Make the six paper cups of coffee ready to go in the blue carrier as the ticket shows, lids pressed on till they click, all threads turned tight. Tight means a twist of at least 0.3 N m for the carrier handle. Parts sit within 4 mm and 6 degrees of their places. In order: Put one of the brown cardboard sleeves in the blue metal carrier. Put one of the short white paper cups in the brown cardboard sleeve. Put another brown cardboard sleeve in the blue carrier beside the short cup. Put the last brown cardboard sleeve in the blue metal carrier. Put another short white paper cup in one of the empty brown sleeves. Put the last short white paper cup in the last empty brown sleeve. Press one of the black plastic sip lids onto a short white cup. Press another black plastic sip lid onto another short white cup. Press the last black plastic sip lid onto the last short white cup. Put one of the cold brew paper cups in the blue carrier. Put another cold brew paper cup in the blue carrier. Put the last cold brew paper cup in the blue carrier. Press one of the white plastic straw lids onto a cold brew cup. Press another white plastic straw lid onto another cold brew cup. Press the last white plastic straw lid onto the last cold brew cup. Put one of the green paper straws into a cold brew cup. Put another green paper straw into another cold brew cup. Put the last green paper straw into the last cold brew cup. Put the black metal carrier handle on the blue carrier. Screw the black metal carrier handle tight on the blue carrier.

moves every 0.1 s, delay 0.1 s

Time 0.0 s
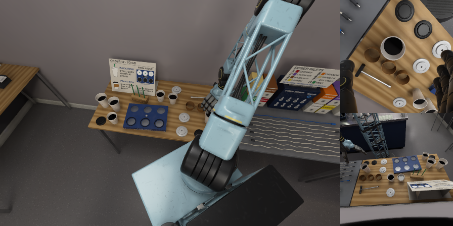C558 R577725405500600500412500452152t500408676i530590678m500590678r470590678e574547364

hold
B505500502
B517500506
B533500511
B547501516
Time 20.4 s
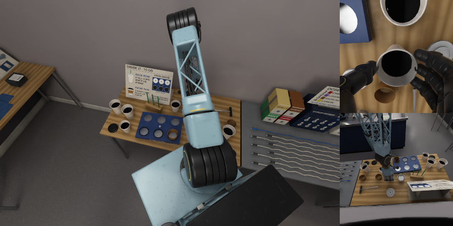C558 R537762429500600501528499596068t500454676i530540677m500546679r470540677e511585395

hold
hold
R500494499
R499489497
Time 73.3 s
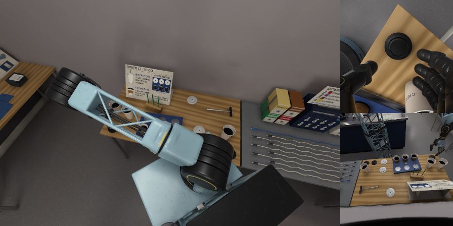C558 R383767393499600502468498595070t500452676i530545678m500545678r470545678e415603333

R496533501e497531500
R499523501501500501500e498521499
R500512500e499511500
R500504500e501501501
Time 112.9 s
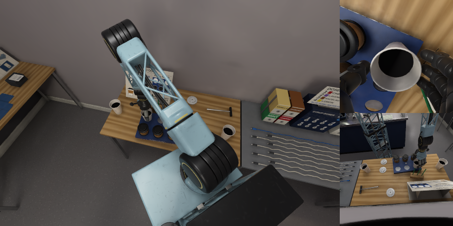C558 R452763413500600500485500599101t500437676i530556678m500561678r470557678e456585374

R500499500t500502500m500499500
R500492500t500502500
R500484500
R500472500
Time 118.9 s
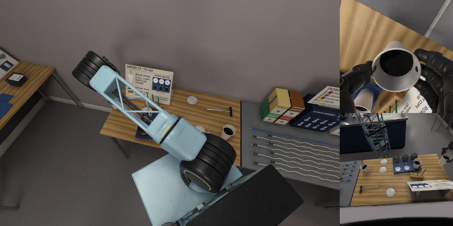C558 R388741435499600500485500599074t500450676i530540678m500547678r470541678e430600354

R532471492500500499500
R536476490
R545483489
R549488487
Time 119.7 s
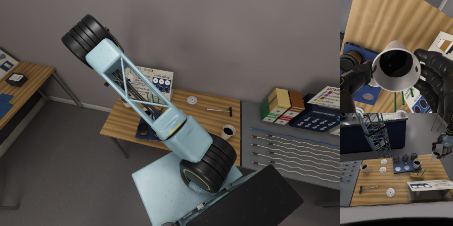C558 R423726425500600501485499599074t500450676i530540678m500547678r470541678e443567352

R557496485e525476507
R557496485e527477509
R557496485500500500500e530478511
R557496485e532479511
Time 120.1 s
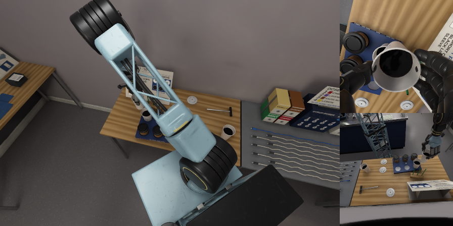C558 R443725420500600502485498599074t500450676i530540678m500547678r470541678e452559355

R555499485e533483513
R552502486
R547508487
R541513489500500499500
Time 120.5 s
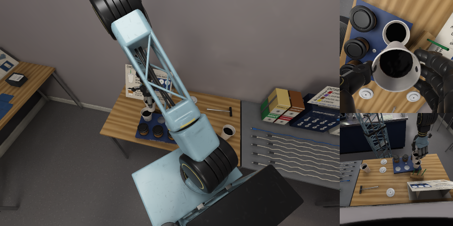C558 R467725413500600502485498599074t500450676i530540678m500547678r470541678e469551362

R534521491
R528527492
R521533494
R516536496
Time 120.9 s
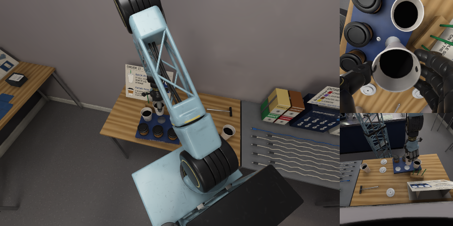C558 R481735409500600502484498599074t500450676i530540678m500547678r470541678e479557372

R510535497
R505531498
R502523499
R501515500
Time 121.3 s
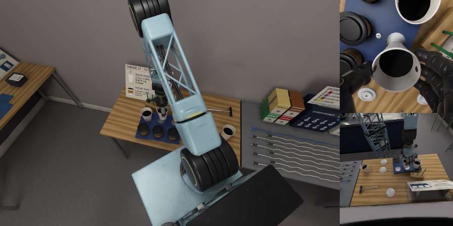C558 R484749408501600502484498599074t500450676i530540678m500547678r470541678e483567381

R500507500
hold
hold
hold
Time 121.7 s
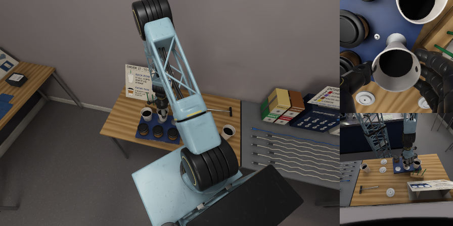C558 R484752408501600502484498599074t500450676i530540678m500547678r470541678e483569382

hold
R496501499
R491504499
R489509499
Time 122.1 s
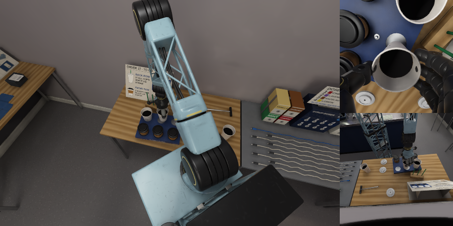C558 R484752408500600502485498599074t500450676i530540678m500547678r470541678e483569382

R490514499501500500500
R495518499
R499520499
R500516500
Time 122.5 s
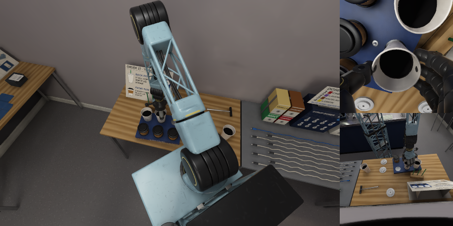C558 R480758408501600503485497599074t500450676i530540678m500547678r470541678e481575383

R500512500t500504500m500495500
R500506500t500501500m500498500
Rt500499500i500501500m500501500
Rr500501500
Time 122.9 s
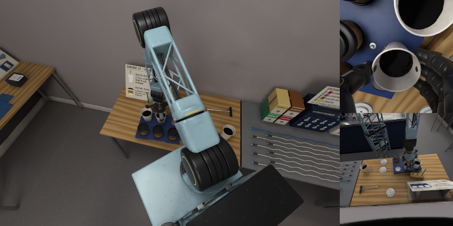C558 R480763408501600503485497599074t500450676i530540678m500548678r470541678e482580386

Rt500499500i500502500m500501500r500502500
R500500500t500499500i500502500m500501500
Rt500497500i500504500m500503500r500504500
Rt500493500i500510500m500506500r500509500
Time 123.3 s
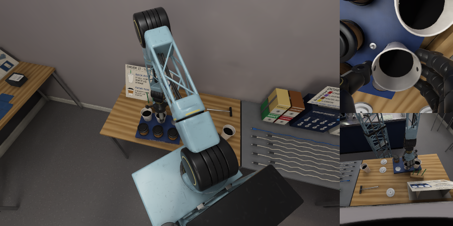C558 R480763408500600503485497599079t500448676i530542678m500550678r470542678e482580386

Rt500489500i500517500m500511500r500514500
Rt500489500i500516500m500511500r500515500
Rm500507500r500511500
Rt500497500m500502500
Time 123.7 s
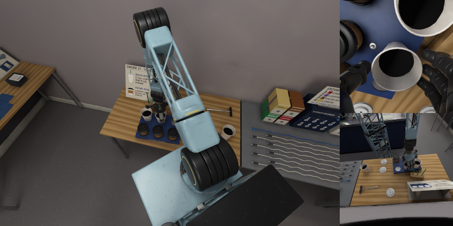C558 R480763408500600503485497599099t500438676i530558678m500561678r470557678e482580386

R500498500m500499500
R500491500t500501500
R500482500
R501472499
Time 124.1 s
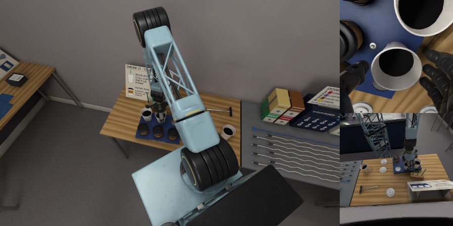C558 R480761408500600503485497599101t500437676i530560678m500561678r470560678e482577385

R503467499
R510474497
R520486495499500500500
R536496491
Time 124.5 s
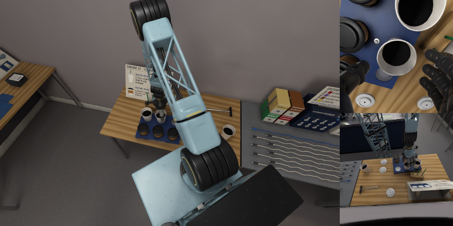C558 R483750407500600503485497599100t500438676i530560678m500561678r470560678e485567381

R548499489
R556500486
R557499485
R558500484
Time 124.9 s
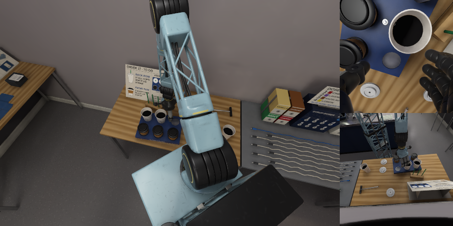C558 R499750403500600503484497599100t500438676i530560678m500561678r470560678e500565385

R558500484499500500500
R558500484
R558500485
R558500485499501500500
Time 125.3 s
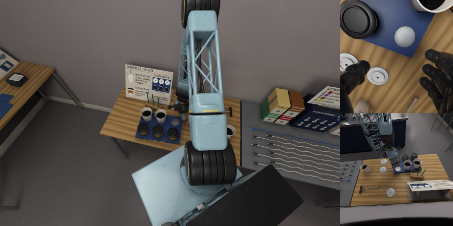C558 R522749396500600502484498599100t500438676i530560678m500561678r470560678e525564388

R558500485
R557500485
R557500485
R557500484
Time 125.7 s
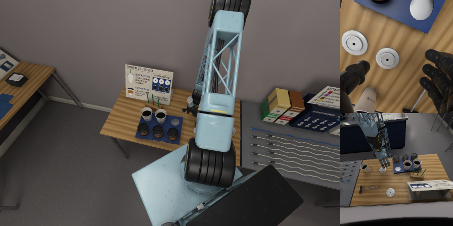C558 R548749389500600501485499599100t500438676i530560678m500561678r470560678e554564384

R558500484
R558500484499500500500
R558499485
R558499485
